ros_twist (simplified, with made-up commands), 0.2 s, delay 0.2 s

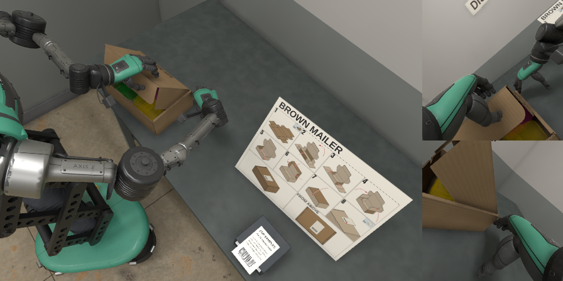R 570 -132 875, 7 20 -98, 36 91 21, 96, tips 15 -13 123, 21 108 123, 4 106 125, -13 107 121, -28 105 102. L 442 -34 1029, 47 2 -88, -88 1 -47, 43, tips 15 -18 124, 21 -75 125, 4 -75 125, -12 -76 122, -27 -78 109. Base. Camera 198 -655 1794, 31 38 -87, 79 -61 2

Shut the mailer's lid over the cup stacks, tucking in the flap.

right_twist: {linear: {x: 0.048, y: -0.011, z: -0.004}, angular: {x: -0.01, y: -0.02, z: 0.28}}
right_gripper: {position: 0.096}
right_thumb: {thumb_x: 0.000, thumb_y: 0.000, thumb_z: 0.000}
right_index: {index_x: -0.004, index_y: -0.020, index_z: 0.012}
right_middle: {middle_x: 0.000, middle_y: 0.000, middle_z: 0.000}
right_ring: {ring_x: 0.000, ring_y: 0.000, ring_z: 0.000}
right_little: {little_x: 0.000, little_y: 0.000, little_z: 0.000}
left_twist: {linear: {x: -0.008, y: 0.002, z: -0.007}, angular: {x: 0.00, y: -0.04, z: 0.11}}
left_gripper: {position: 0.042}
left_thumb: {thumb_x: 0.000, thumb_y: 0.000, thumb_z: 0.000}
left_index: {index_x: 0.000, index_y: 0.000, index_z: 0.000}
left_middle: {middle_x: 0.000, middle_y: 0.000, middle_z: 0.000}
left_ring: {ring_x: 0.000, ring_y: 0.000, ring_z: 0.000}
left_little: {little_x: 0.000, little_y: 0.000, little_z: 0.000}
cmd_vel: {linear: {x: 0.000, y: 0.000}, angular: {z: 0.00}}
